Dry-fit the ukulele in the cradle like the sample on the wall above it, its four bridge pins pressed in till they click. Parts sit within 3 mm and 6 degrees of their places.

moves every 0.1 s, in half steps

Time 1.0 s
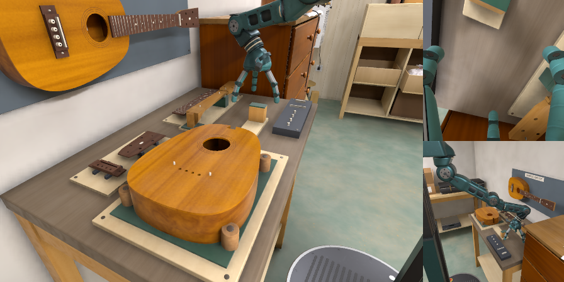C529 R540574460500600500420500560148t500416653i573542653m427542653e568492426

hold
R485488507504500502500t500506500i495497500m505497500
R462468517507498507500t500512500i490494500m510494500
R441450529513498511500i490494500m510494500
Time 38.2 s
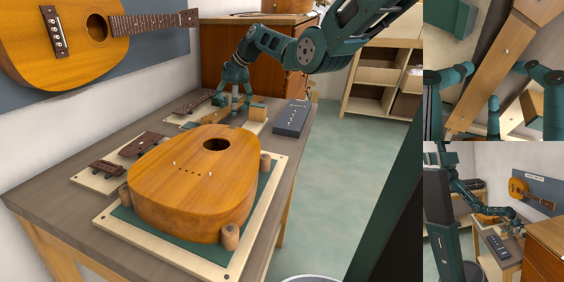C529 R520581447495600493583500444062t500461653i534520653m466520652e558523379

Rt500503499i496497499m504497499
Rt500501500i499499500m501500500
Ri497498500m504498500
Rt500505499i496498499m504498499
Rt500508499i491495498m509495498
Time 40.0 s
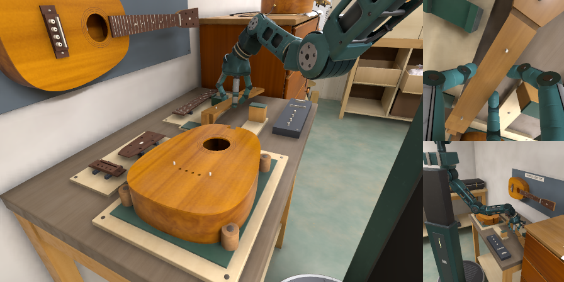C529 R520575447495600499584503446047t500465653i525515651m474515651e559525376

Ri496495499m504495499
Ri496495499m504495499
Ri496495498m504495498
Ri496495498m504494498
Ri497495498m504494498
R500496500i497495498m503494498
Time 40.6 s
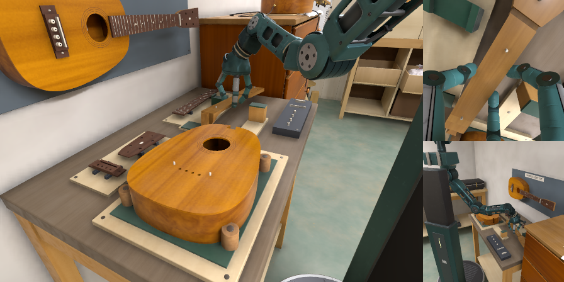C529 R520574447495600499584503446047t500465653i525515652m474515651e559525376

R500486500i497494499m503494499
R500474498i497494499m503494499
R500468498i497494499m503494499
R502466496i497494498m503494498
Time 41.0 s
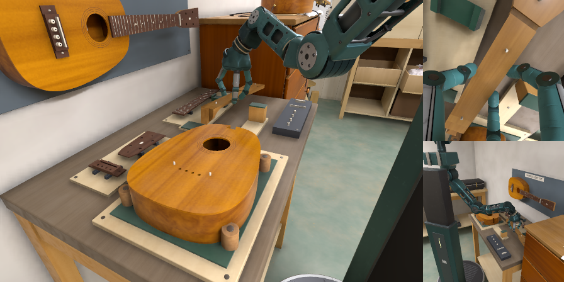C529 R520570447495600499584504446047t500465653i525515652m473515652e559525377

R505462490i497494498m503494498
R510460483502498500500i497494498m503494498
R515454467502496498500t500511497i498494498m502494499
R522452454502494498500i498494498m502494499
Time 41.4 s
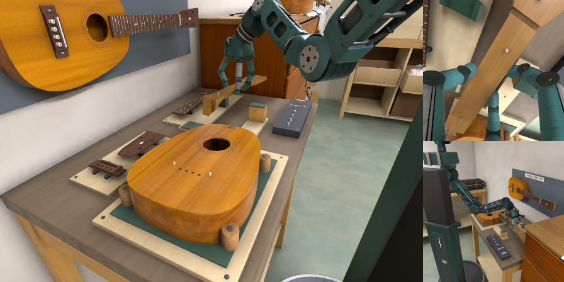C529 R522561443495600500585504447047t500465653i525515652m474515651e560527375

R525460450502494498500i498494499m502494499
R525474446502494498500i498494499m502494499
R525488444502494498500i498494499m502494499
R527498444500496498500i498494499m502494499
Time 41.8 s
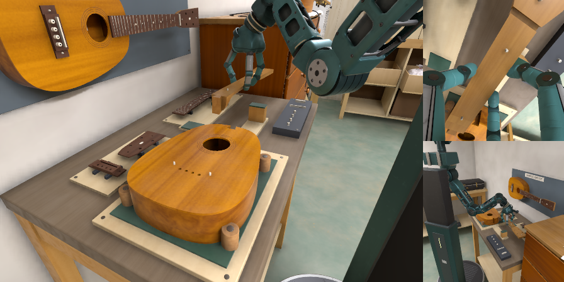C529 R527555431496600503587505452047t500465653i525515652m473515652e563532368

R527502444500496498500i498494499m502494499
R527502446502496498500i498494499m502494499
R522502458500496498500i498494499m502494499
R515500469500496498500i498494498m502494499
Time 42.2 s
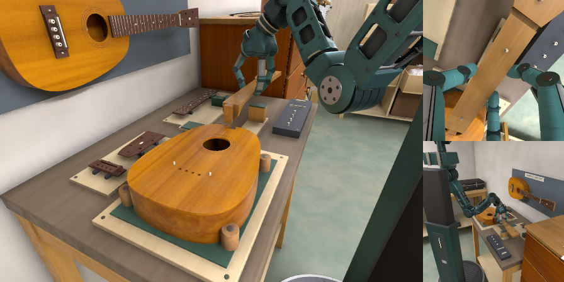C529 R533555420497600504589504454047t500465653i525515652m473515652e566537359

R507500485i498494498m502494499
Ri498494498m502494499
Ri498494499m502494499
Ri498494499m502494499
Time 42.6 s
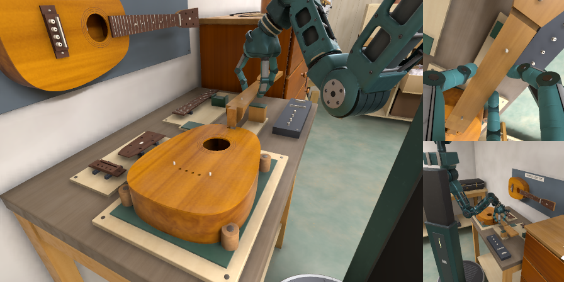C529 R534555418498600504589504455047t500465653i525515652m473515652e567538358

Ri498494499m502494499
Ri498494499m502494499
Ri498494498m502494498
R500504500498500500500i498494498m502494498
R500508502i498494498m502494498
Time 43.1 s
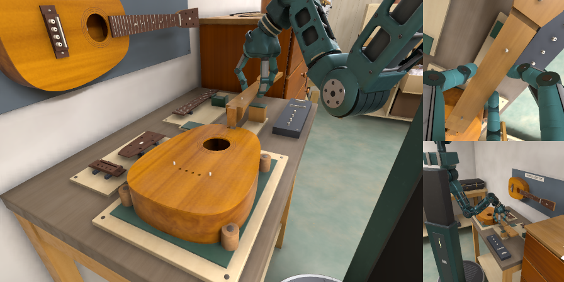C529 R534556418498600503589503455047t500465653i525515652m473515652e567538358

R500508502i498494499m502494499
R500506500i498494499m502494499
R500504498i498494499m502494499
R500504498i498494499m502494499
